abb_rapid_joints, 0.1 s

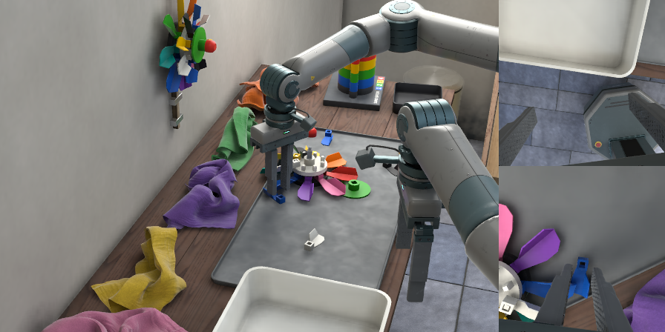R joints 92 40 -103 80 -87 79 -87, 698 -306 42, 0 0 -100, 80 60 0, 27. L joints 100 49 -80 122 -75 101 -105, 492 232 227, 0 0 -100, 0 -100 0, 128. Torso joints 621. Camera 720 1313 1048, 2 -86 -51, -100 -3 0
T_ROB_R: MoveAbsJ [92.5,40.1,-102.8,80.4,-86.6,79.2,-87.4], vmax, fine, tool0;
T_ROB_R: g_MoveTo 27.1;
T_ROB_L: MoveAbsJ [99.9,48.8,-80.0,121.7,-75.3,101.2,-105.1], vmax, fine, tool0;
T_ROB_L: g_MoveTo 128.0;
Set_torso [621.3];

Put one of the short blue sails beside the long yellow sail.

T_ROB_R: MoveAbsJ [91.3,39.9,-103.0,80.1,-87.3,78.1,-87.4], vmax, fine, tool0;
